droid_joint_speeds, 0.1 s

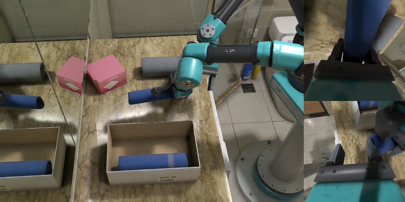R joints -8 26 102 47 31 -107, 623 -110 158, 39 69 -60, 91 -36 18, 59. L joints -30 56 61 1 58 23, 726 -134 141, 8 -40 -91, -12 -91 39, 55. Camera 1064 587 1093, -20 -58 -79, -94 34 -1

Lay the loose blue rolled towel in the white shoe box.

[-0.31, 0.12, -0.26, -0.33, -0.11, 0.65, 0.35, 0.18, 0.01, -0.35, 0.08, 0.40, -0.38, 0.48]
